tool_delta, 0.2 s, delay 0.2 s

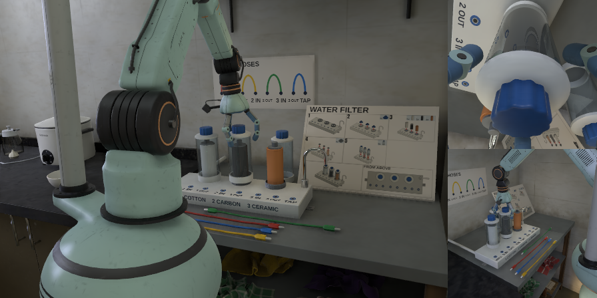R 31 298 1195, 10 99 -3, 56 -3 83, 84, tips 0 -49 146, 44 25 147, -43 25 146. Base. Camera 495, -2 27 96, 100 6 0

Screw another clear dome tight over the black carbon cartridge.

R499500497498507401501t500501500i500500500m500500500 B500500500
